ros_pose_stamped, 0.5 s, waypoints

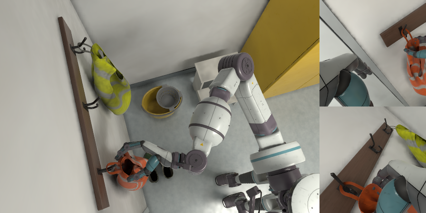R 700 -317 1681, 97 25 -5, 25 -97 0, 62, tips 21 13 153, 30 97 155, 5 95 154. L 504 -70 1819, 0 0 -100, -100 0 0, 119, tips 21 14 152, 30 -130 154, 6 -130 154. Camera 581 -221 2662, -6 -27 -96, -96 28 -2
right_pose: {position: {x: 0.6996, y: -0.3167, z: 1.6810}, orientation: {x: -0.720, y: -0.091, z: -0.682, w: 0.085}}
right_gripper: {position: 0.0624}
right_thumb: {thumb_x: 0.0214, thumb_y: 0.0130, thumb_z: 0.1533}
right_index: {index_x: 0.0299, index_y: 0.0967, index_z: 0.1546}
right_middle: {middle_x: 0.0054, middle_y: 0.0949, middle_z: 0.1543}
left_pose: {position: {x: 0.5038, y: -0.0703, z: 1.8195}, orientation: {x: 0.707, y: -0.707, z: 0.000, w: 0.000}}
left_gripper: {position: 0.1190}
left_thumb: {thumb_x: 0.0214, thumb_y: 0.0135, thumb_z: 0.1519}
left_index: {index_x: 0.0299, index_y: -0.1296, index_z: 0.1536}
left_middle: {middle_x: 0.0058, middle_y: -0.1301, middle_z: 0.1545}

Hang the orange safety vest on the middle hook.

right_pose: {position: {x: 0.6878, y: -0.3178, z: 1.6982}, orientation: {x: -0.772, y: -0.084, z: -0.624, w: 0.092}}
right_gripper: {position: 0.0479}
right_thumb: {thumb_x: 0.0236, thumb_y: 0.0520, thumb_z: 0.1462}
right_index: {index_x: 0.0292, index_y: 0.0724, index_z: 0.1499}
right_middle: {middle_x: 0.0059, middle_y: 0.0807, middle_z: 0.1512}
left_pose: {position: {x: 0.5038, y: -0.0704, z: 1.8195}, orientation: {x: 0.707, y: -0.707, z: 0.000, w: 0.000}}
